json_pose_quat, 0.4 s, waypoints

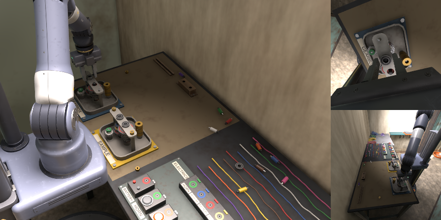R 293 367 118, 0 0 -100, 100 0 0, 35. Base. Camera -48 -752 939, 40 63 -67, 85 -53 1
{"arm": {"position": [0.293, 0.367, 0.118], "rotation": [0.001, -0.707, -0.707, 0.002], "gripper": 0.035}, "base": [0.000, 0.000, 0.000]}

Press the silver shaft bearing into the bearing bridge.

{"arm": {"position": [0.292, 0.367, 0.131]}}
